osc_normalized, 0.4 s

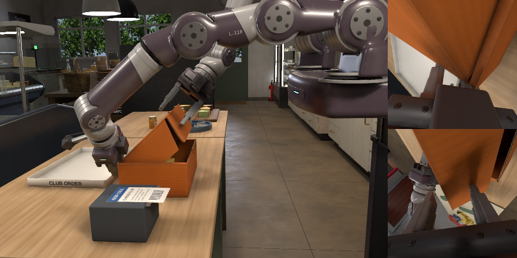R 459 56 203, 55 51 -66, -77 0 -64, 56. L 609 79 67, 1 -64 -77, -1 77 -64, 28. Base. Camera 299 949 351, 12 -97 -21, -99 -11 -3

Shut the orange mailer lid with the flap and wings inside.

[-0.060, 0.001, -0.205, 0.000, 0.000, 0.000, -0.18, 0.000, 0.000, 0.000, 0.000, 0.000, 0.000, 0.40, 0.000, 0.000, 0.000]
